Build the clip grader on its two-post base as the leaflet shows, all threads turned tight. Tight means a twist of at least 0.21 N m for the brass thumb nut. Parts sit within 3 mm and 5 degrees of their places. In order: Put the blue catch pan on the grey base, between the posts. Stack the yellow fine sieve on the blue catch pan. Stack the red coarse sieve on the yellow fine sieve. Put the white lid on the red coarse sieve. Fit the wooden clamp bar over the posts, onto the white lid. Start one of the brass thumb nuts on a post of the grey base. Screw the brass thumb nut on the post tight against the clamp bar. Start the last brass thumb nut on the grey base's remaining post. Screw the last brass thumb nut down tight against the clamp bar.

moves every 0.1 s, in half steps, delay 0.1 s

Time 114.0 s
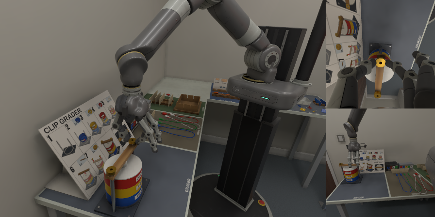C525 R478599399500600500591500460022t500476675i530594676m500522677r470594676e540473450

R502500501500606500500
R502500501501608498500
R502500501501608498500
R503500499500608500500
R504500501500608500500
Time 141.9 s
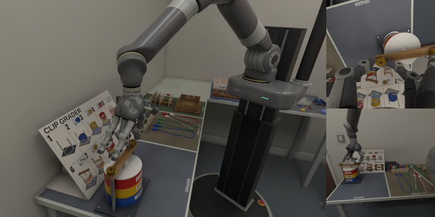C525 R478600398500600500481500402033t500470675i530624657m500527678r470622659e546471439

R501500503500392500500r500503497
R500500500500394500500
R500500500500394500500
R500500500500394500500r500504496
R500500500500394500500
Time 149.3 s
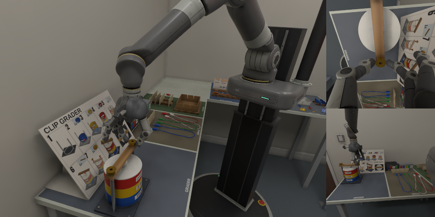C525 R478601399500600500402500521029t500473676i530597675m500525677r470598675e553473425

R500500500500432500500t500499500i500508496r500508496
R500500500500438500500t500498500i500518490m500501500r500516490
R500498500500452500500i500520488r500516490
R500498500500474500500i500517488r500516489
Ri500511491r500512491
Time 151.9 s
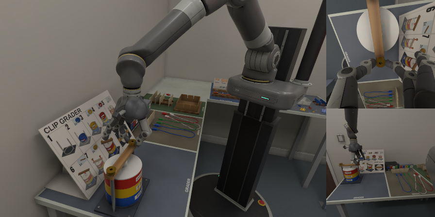C525 R478601399500600500410500543021t500477675i530599675m500521677r470600674e554473424

R500500500500530500500r500497501
R502500501500532500500
R502498501500526500500
R500500500500516500500i500499500r500498501
hold
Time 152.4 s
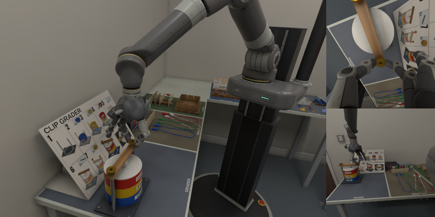C525 R478601399500600500421500561021t500476675i530598675m500521677r470596676e555474421

hold
R500498500t500517494i500499500m500474489
R500496500t500506498m500491497r500501500
R500496500t500499500i500501500m500501500
R500494500t500498500i500501500m500502500
R500494500t500497500m500502500
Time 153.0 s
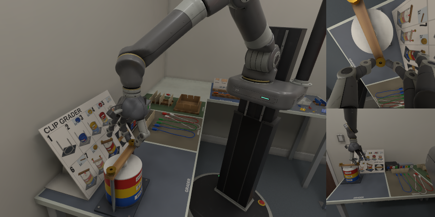C525 R478600399500600500422500562026t500474675i530597675m500524678r470596676e555474421

R500490500t500496500m500503500
R502464501t500487500i500513492m500513500r500513492
R505438503497502501500t500479500i500517490m500521500r500521487
R518432512489506502500t500473500i500522486m500526500r500520487
R532442521479510503500t500471500i500515489m500528500r500515489
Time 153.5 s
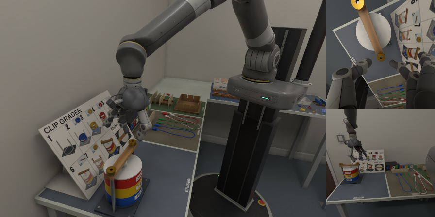C525 R480589400499600496423501564063t500456676i530613666m500543678r470613666e560466426

R550460530467516502500t500470500i500510492m500528500r500510492
R565474540458522501500t500470500i500505496m500528500r500507494
R571480544452524500500t500470500m500527500r500505496
R571482544453524498500t500479501i500505496m500518501
R571482544453522495500t500489501m500512500
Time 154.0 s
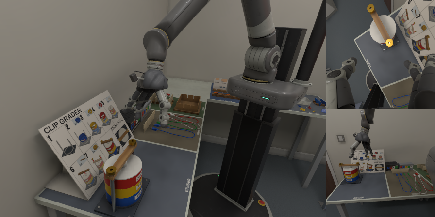C525 R499580410492590456439530573152t500411677i530625657m500587679r470625657e570447451

R571484542451522494500
R561486538458518494500t500496499
R548488529466512494500t500497499i500502498
R526494512479506496500
hold
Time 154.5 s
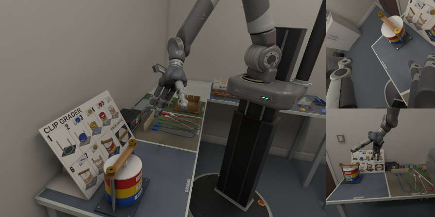C525 R511577417488573433449553568152t500407676i530623659m500590678r470625657e574443466

R500502500
R500500500500500500500
hold
hold
hold
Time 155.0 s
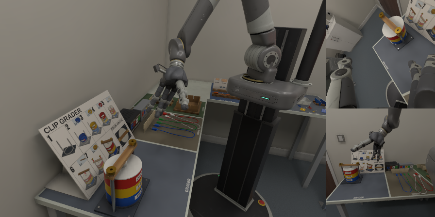C525 R511577417488573433449554567152t500407676i530623659m500590678r470625657e573443466

hold
hold
hold
hold
hold
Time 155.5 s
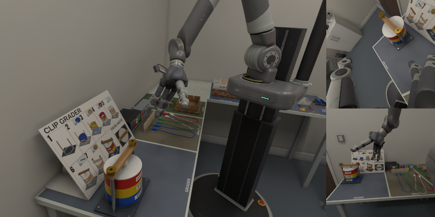C525 R511577417488573433449554567152t500407676i530623659m500590678r470625657e573443466

hold
hold
hold
hold
hold
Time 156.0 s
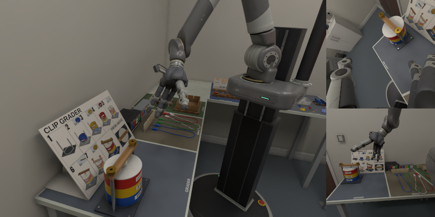C525 R511577417488573433449554567152t500407676i530623659m500590678r470625657e573443466

done
